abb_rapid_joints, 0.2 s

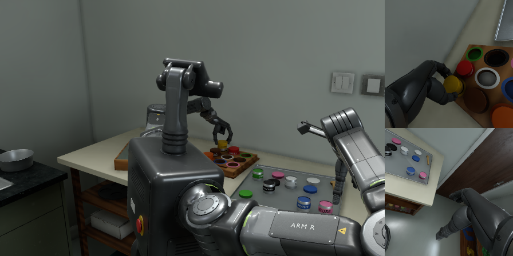R joints 120 60 -82 124 -90 81 -134, 416 -186 231, 0 0 -100, 94 34 0, 96, tips 15 -12 123, 21 106 124, 4 106 125, -13 107 122, -28 104 102. L joints 113 76 -113 48 117 -56 -34, 491 689 72, 0 0 -100, -100 -2 0, 44, tips 16 -17 124, 24 -76 125, 7 -76 125, -11 -43 56, -22 -41 51. Torso joints 238. Base. Camera -221 -781 646, 34 89 -29, 93 -36 -1
T_ROB_R: MoveAbsJ [119.5,60.2,-82.0,123.6,-90.0,81.0,-133.6], vmax, fine, tool0;
T_ROB_R: g_MoveTo 96.0;
T_ROB_R: Set_thumb [14.9,-12.1,123.1];
T_ROB_R: Set_index [21.1,105.7,124.2];
T_ROB_R: Set_middle [3.9,106.3,125.3];
T_ROB_R: Set_ring [-12.5,106.7,121.6];
T_ROB_R: Set_little [-28.1,104.4,102.2];
T_ROB_L: MoveAbsJ [112.8,76.1,-113.2,48.2,116.7,-56.2,-34.1], vmax, fine, tool0;
T_ROB_L: g_MoveTo 44.0;
T_ROB_L: Set_thumb [16.1,-17.0,124.4];
T_ROB_L: Set_index [24.2,-76.0,125.2];
T_ROB_L: Set_middle [6.8,-76.1,124.9];
T_ROB_L: Set_ring [-10.5,-42.8,56.1];
T_ROB_L: Set_little [-21.9,-41.5,51.1];
Set_torso [237.6];
Set_base [0.0,0.0,0.0];

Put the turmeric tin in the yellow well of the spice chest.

T_ROB_L: MoveAbsJ [110.9,76.1,-113.0,48.1,117.9,-54.8,-34.9], vmax, fine, tool0;
T_ROB_L: g_MoveTo 29.4;
T_ROB_L: Set_thumb [18.3,-43.2,118.3];
T_ROB_L: Set_index [21.8,-63.1,123.3];
T_ROB_L: Set_middle [6.5,-63.8,121.6];
T_ROB_L: Set_ring [-10.8,-43.1,56.0];
T_ROB_L: Set_little [-21.5,-41.5,51.1];
Set_base [-0.2,0.0,0.0];
